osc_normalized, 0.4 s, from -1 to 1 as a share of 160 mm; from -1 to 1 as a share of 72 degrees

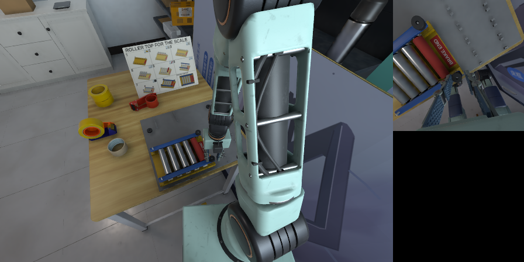R 327 38 81, 0 0 -100, 2 -100 0, 37. Camera -6 131 734, 59 -3 -80, -6 -100 0

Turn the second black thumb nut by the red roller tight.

[0.001, 0.004, -0.001, 0.000, -0.002, 0.149, 1.00]
